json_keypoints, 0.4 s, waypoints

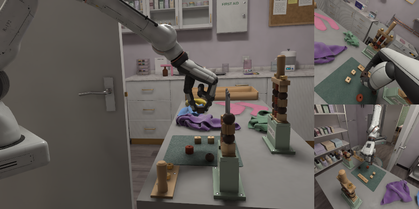R 705 -272 966, 9 10 -99, 76 -65 0, 9, tips 21 44 176, 22 86 178, 10 63 90, -14 60 80, -31 59 72. Base. Camera -71 -904 1187, 65 74 -20, 74 -67 -5
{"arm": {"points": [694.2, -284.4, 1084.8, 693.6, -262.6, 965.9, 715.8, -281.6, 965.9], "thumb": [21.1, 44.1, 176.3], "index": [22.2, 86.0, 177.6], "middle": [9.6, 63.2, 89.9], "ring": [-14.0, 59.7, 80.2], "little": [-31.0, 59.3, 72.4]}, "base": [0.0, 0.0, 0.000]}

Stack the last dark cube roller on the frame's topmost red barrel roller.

{"arm": {"points": [651.7, -346.7, 1156.5, 652.1, -327.1, 1037.7, 668.7, -338.2, 1037.6], "thumb": [22.4, 57.7, 172.9], "index": [24.2, 74.3, 174.5], "middle": [9.5, 63.3, 89.6], "ring": [-15.0, 61.7, 79.2], "little": [-30.5, 59.3, 72.0]}, "base": [-0.1, 0.0, 0.000]}
